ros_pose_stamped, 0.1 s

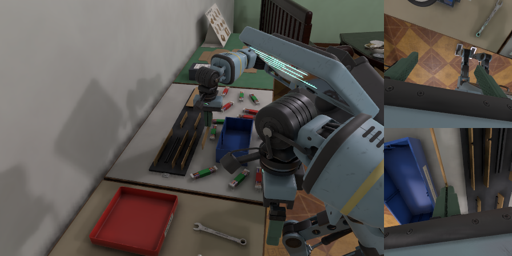R 506 -266 122, 0 -1 -100, 100 -7 0, 2. L 314 357 330, 0 0 -100, 0 -100 0, 110. Base. Camera 387 749 781, 15 -82 -55, -99 -16 -4
right_pose: {position: {x: 0.5061, y: -0.2660, z: 0.1215}, orientation: {x: 0.730, y: 0.683, z: -0.002, w: 0.005}}
right_gripper: {position: 0.0021}
left_pose: {position: {x: 0.3140, y: 0.3573, z: 0.3303}, orientation: {x: 1.000, y: 0.001, z: 0.000, w: 0.001}}
left_gripper: {position: 0.1100}
base: {forward: 0.0000, left: 0.0000, turn_left: 0.000}

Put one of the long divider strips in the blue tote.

right_pose: {position: {x: 0.4525, y: -0.2786, z: 0.1245}, orientation: {x: 0.730, y: 0.683, z: -0.006, w: 0.001}}
right_gripper: {position: 0.0002}
left_pose: {position: {x: 0.3138, y: 0.3574, z: 0.3302}, orientation: {x: 1.000, y: 0.001, z: 0.000, w: 0.000}}
base: {forward: -0.0001, left: -0.0002, turn_left: 0.000}
